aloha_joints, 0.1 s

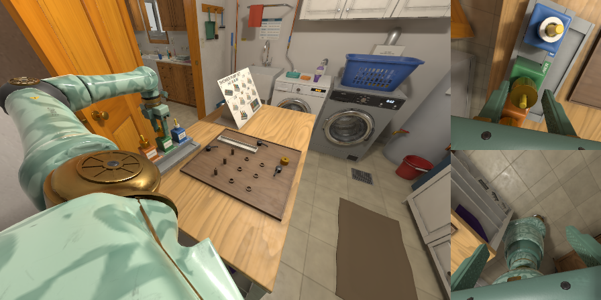R joints 128 32 -99 106 151 -110 108, 432 -115 260, 0 0 -100, 0 -100 0, 110. L joints 75 114 -75 85 131 -102 31, 224 699 135, -1 0 -100, 46 -89 -1, 47. Torso joints 303. Base. Head 55 39. Camera 129 70 489, 45 63 -63, 82 -57 0
[1.310, 1.987, -1.311, 1.486, 2.288, -1.773, 0.544, 0.43, 2.234, 0.555, -1.723, 1.855, 2.636, -1.914, 1.883, 1.00, 0.303, 0.000, 0.000, 0.000, 0.959, 0.683]

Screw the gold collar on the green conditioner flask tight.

[1.225, 1.997, -1.273, 1.485, 2.306, -1.724, 0.899, 0.43, 2.235, 0.556, -1.723, 1.855, 2.638, -1.915, 1.883, 1.00, 0.302, 0.000, 0.000, 0.000, 0.959, 0.683]
